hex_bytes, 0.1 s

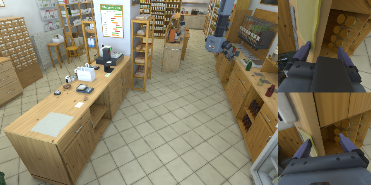R 2053 1197 3212, 80 59 -13, -58 81 10, 92. L 2087 1197 3354, 80 59 -14, -58 81 10, 92. Base. Camera 2050, 1 54 84, 100 -2 0

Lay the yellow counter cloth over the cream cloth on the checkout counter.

7FA8157E982281480906B7FC8107EF82B80D81706A800800800
